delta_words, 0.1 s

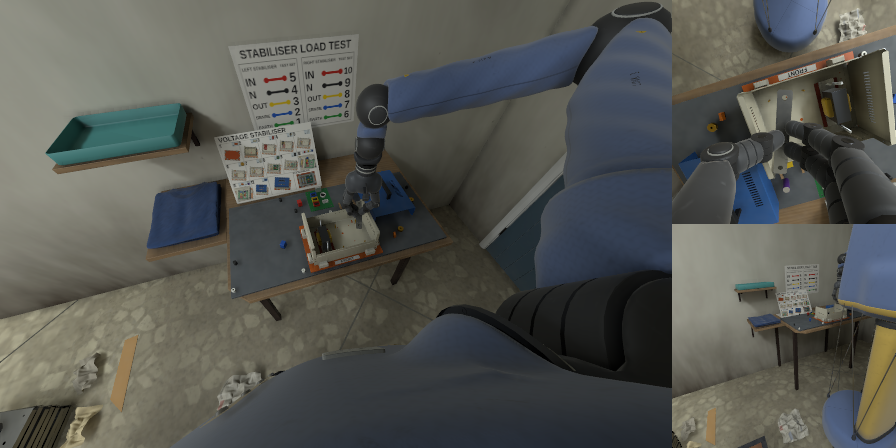R 79 604 517, -3 100 0, -100 -3 6, 0, tips 0 -11 175, 15 11 177, -15 11 177. Base. Head -17 53. Camera 1580, 0 80 60, 100 0 0

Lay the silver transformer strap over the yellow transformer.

R left 54 near 11 ccw 9 tipleft 1t500509496i500493497m500493497 B500500500
